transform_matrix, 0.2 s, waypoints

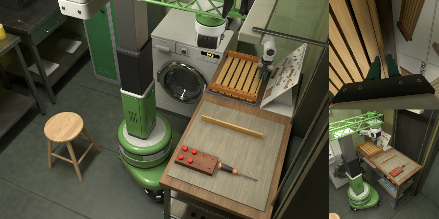R 606 389 925, 0 0 -100, 100 0 0, 22. Base. Camera 673 -1287 2311, -28 62 -73, 91 40 -1
matrix: 0.000 1.000 -0.003 0.606 1.000 0.000 0.003 0.389 0.003 -0.003 -1.000 0.925; gripper: 0.022
base: 0.000 0.000 0.000

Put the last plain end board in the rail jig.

matrix: -0.032 0.999 -0.003 0.603 0.999 0.032 0.002 0.371 0.002 -0.003 -1.000 0.951; gripper: 0.026
